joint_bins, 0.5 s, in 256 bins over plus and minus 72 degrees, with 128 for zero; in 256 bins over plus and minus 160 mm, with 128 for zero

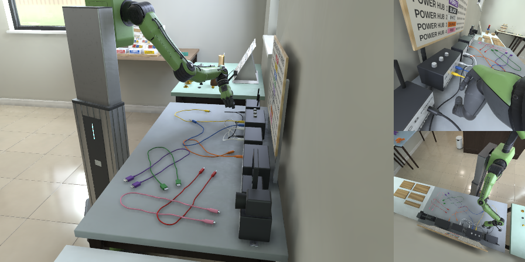R joints 6 37 75 -105 153, 345 -559 80, 16 -36 -92, -92 -39 -1, 8, tips 17 30 106, 18 64 108, 7 43 74, -10 40 66. Torso joints 833. Base. Camera -1160 -1199 663, 79 46 -41, 50 -86 0

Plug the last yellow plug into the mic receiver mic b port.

128 128 128 128 128 23 128 128 128 128 128 128 128 128 128 128 128 128 128 44 123 140
